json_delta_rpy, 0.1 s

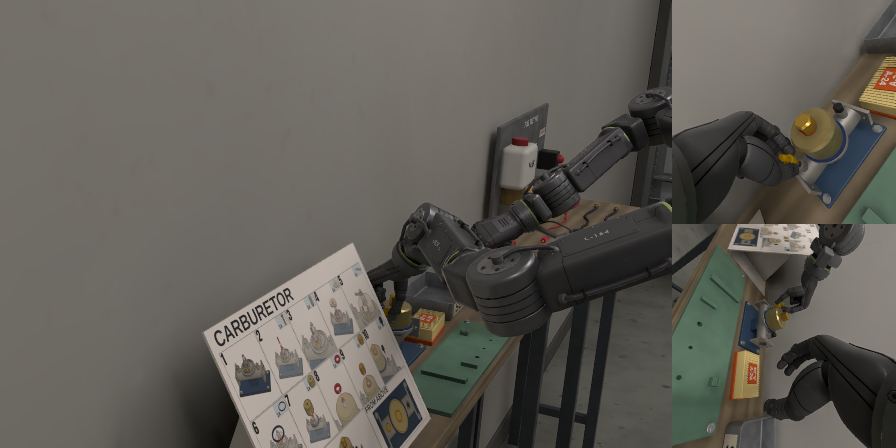R 505 -181 134, 44 -13 -89, 53 84 14, 40, tips 12 14 105, 20 66 106, 6 66 105, -8 34 55, -18 33 50. L 597 46 93, -2 1 -100, -96 26 2, 8, tips 13 -28 104, 20 -49 105, 5 -48 106, -8 -35 50, -18 -34 45. Base. Camera 95 1419 661, 39 -88 -27, -91 -42 5

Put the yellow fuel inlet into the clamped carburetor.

{"left": {"position": {"x": 0.3, "y": -0.2, "z": -1.2}, "grip": 0.00}}
